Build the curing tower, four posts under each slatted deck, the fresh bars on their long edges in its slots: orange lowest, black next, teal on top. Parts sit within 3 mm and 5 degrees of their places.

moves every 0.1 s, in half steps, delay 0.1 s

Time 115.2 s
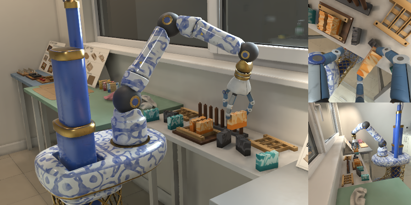C516 R574609606482595526547531417088t500450646i545527646m454528646e514523619

R443466598500496504500i493497500m508497500
R442468600500496504500m509496500
R442468600499496504500i492498500
R441468597499496504500i491498500
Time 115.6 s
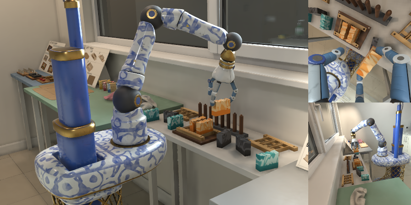C516 R561601626479595524548532418087t500450646i546525646m455526646e498515621

R441470597500498504500m509497500
R442478600500498504500i490498500e459492501
R441488602500496504500m510498499
R442506600500496504500i489498499m510498499
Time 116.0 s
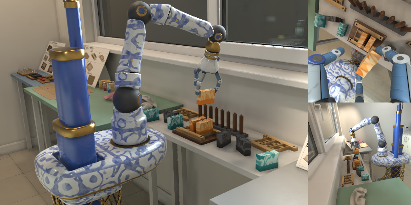C516 R548595647477595522549531419086t500450646i546525647m455525647e487512619

R447528593500496504500
R459560574500496504500m511498499
R475588555i488498499
R490604526499498502500e516534564
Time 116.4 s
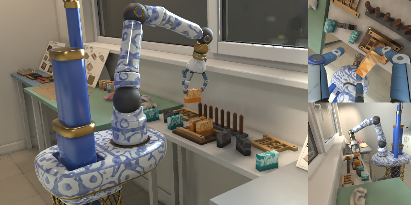C516 R537602666473594520551532420086t500450646i545525647m455525647e483514625

R502604505e524538561
R508586495i487498499m512499499
R507560492
R504534495
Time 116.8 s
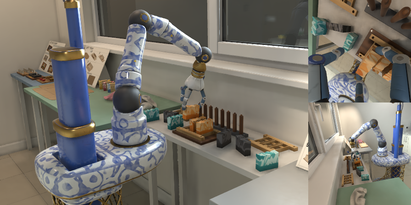C516 R536622670471594520551532420086t500450646i545525647m455525647e487521637

R501516498i486498499m513499499
hold
R501500498
Ri485498498
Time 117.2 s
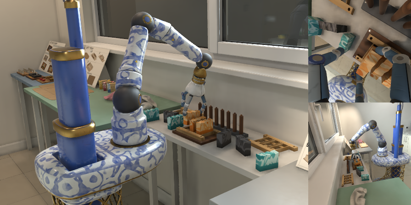C516 R536627669472594520551532420086t500450646i545525647m455525647e489522639

Rm514498498
hold
Ri485499498
Ri484499498
Rm515498498
Rm516498499
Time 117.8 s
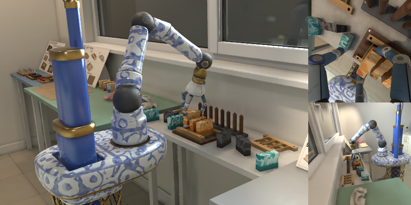C516 R536627669472594520551532420086t500450646i545525646m455525646e489522639

R500500500
R500508500498502499500i484497499
R501516498m517497498
R501518498498502499500i483497498
R502516501i483497498m518497498
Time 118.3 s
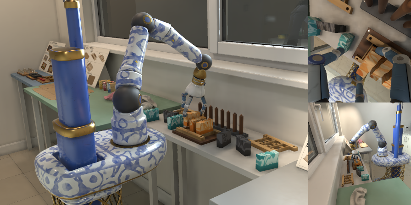C516 R536629669472594520550532420086t500450646i545526647m455526647e489523640

R501510503501500498500
R502504501503500497500
R499502497505500491500i482496498m518496498
R493504495509500488500m519496498
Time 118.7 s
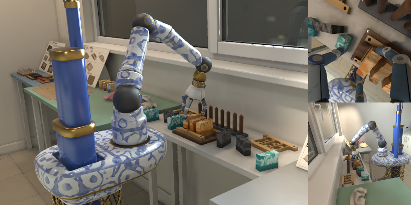C516 R536632669473594520550532420086t500450646i545526647m455526646e490524641

R491504495509500488500
R494502493506500490500
R495500496i481496498m520496498
hold
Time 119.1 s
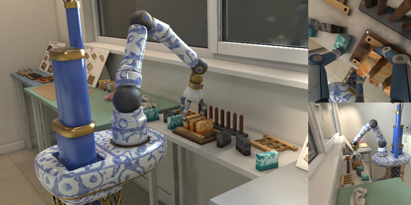C516 R535633669481595526553532421086t500450646i545526647m455525646e487521637

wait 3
Ri480496497m521496497
hold
R500502500
R500506500t500496500i482497498m518498498
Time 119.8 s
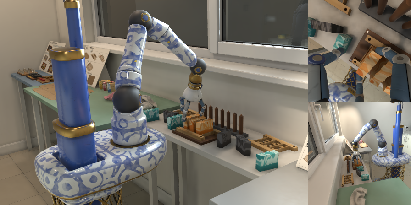C516 R535633668482595526553532421086t500450646i545526647m455525647e487520636

Rt500491500i488500499m513501499
Rt500486500i494504501m507505501
Rt500487500i497507501m503507501
Ri499508501m501508501
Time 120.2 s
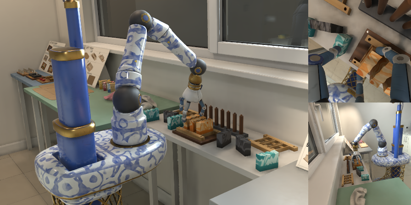C516 R535633668482595526553532421092t500442646i545526647m455526647e487520637

Ri501507501m499507501
Ri503505500m497506500
Ri504505500m496505500
Ri507501499m493501499
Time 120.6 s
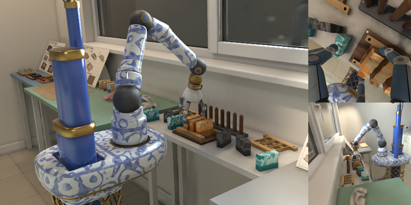C516 R535634668482595526553532421106t500434646i547534648m453534648e487520637

Ri508499499m492498499
Ri507497499m493497499
hold
hold
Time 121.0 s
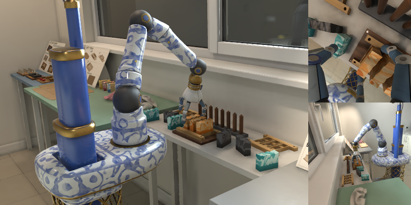C516 R535634668482595526553532421115t500434646i556534647m445534647e487521637

Rm499499500
R500496500
R500476500
R503452497501498498500
R521430491501484492500e483478468
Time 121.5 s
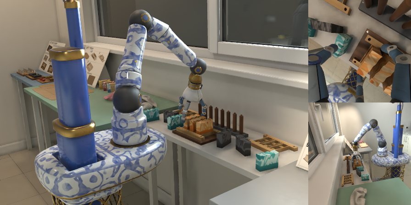C516 R535633668482595526553532421116t500434646i557533647m443533647e487520636

R541422484501468485500t500504500i498499500m502499500
R561436474500452478500t500509500i493496500m507496500
R578456466497440473500t500512500i490494500m510494500
R585472462496434473500t500510500i490494500m510494500
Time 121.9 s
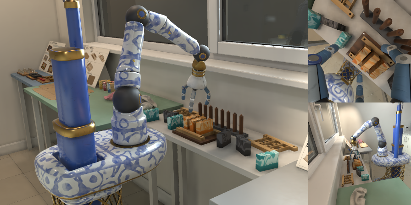C516 R543617665486596524571526435111t500437646i555532647m445532647e485515629

R588480461496432473500t500506500i490494500m510494500
R588488461494432472500t500504500i490494500m510494500
R588492461491432473500t500504500i490494500m510494500
R588494461489432474500t500506500i490494500m510494500e541518510
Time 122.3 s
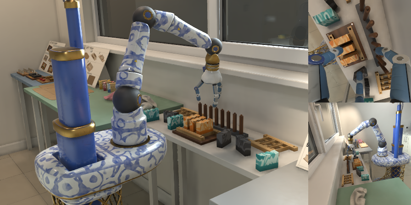C516 R562613657496598517597508478085t500447646i543525647m457525647e493517628

R589498459488432476500t500508500i490494500m511494500e543520510
R590506460487434478500t500512500i490494500m511494500
R585516462486440480500t500512500i489494500m511494500
R562528472491460486500t500512500i491495500m506497500
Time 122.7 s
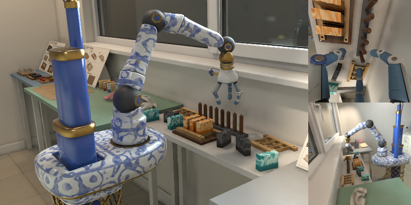C516 R582613648506599511596491528061t500456646i532518647m469518647e503521630

R536536484496480494500t500512500i495497500m505497500
R518528492499494497500t500506500i499499499m502499499
R508514497t500503499i493496498m508495498
Rt500501500i498499500m502499500
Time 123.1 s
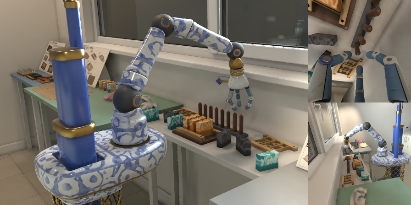C516 R592619644510599508588487546041t500470646i524514647m476514647e510526630

R500500500t500502500i498499500m502499500
Rt500508498i493496497m507496497
Rt500503500i501501500m499501500
Rt500503499i496498499m504498499
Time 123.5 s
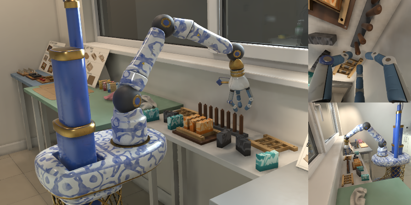C516 R592619644511599508588487546035t500472646i521512646m479512646e510526631

Rt500499501i505503502m495503502
R500502500
R500518500t500499501
R501534498
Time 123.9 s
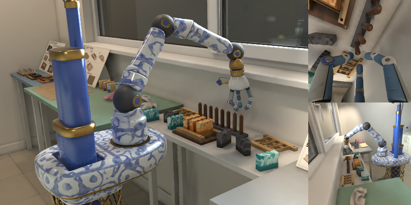C516 R592620644511599508588486546032t500475646i520512646m480512646e510526631

R501542498
R501540498500498500500
R501534498
R500526500t500502500i498499500m502499500
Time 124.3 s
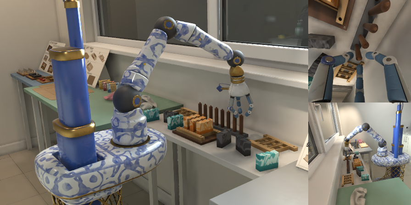C516 R592628644511599508588487546035t500474646i522513646m478513647e513528632

R498518499t500505500i496498500m504497500
R500510500
R500504500t500505500i496498500m504497500
Rt500505500i496497500m504498500
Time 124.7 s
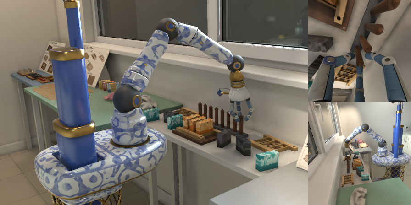C516 R592632644511599508587487547029t500478646i520512646m481511647e515530632

Ri496497500m504498500
Rt500505500i496497500m505498500
Rt500505500i496498500m505498500
Ri496498500m505497500
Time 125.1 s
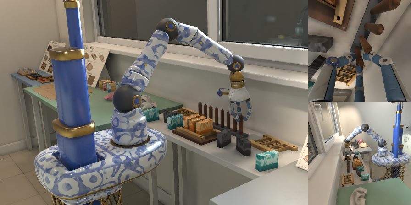C516 R592632644511599508587487547019t500483646i515509647m485509647e515530632

Rt500501500i499500500m501499500
Rt500509495i487492492m513492492
Rt500519489i476486483m524486482
Rt500525484i469482475m531482474
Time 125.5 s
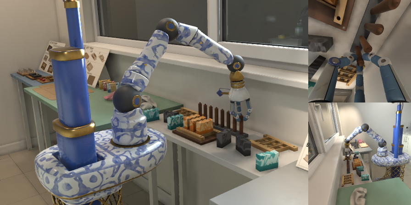C516 R592632644511599508587486547014t500485647i514508647m487508647e515530632

R500496500
R498478499i471484477m530482476
R491456496
R462444487e453462484
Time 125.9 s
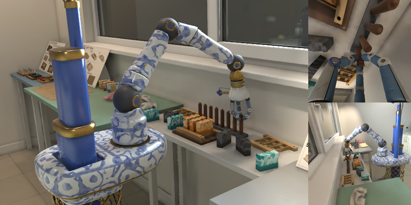C516 R592630644511599508587487547011t500487645i512507646m488507646e514529632

R429446479e431446473
R403456473
R393468472
R389480472
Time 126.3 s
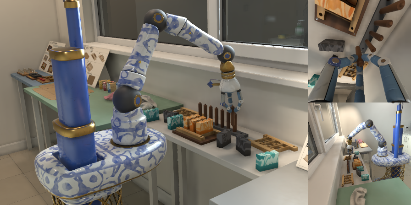C516 R579619640512599509587486547011t500487645i512507645m488507646e500518626

R385488471
R388502474501502503500
R399516478
R430532486499500504500
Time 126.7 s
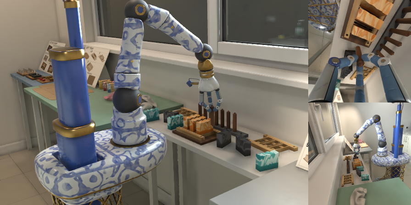C516 R555617633512599509587485546011t500487645i512507645m488507646e484508608

R465538495
R489530500
R496514499
R498504499
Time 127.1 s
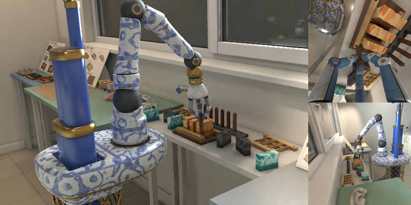C516 R545624631511599508588487546011t500487645i512507645m488507646e482507604

hold
hold
hold
hold
R501506498497500501500
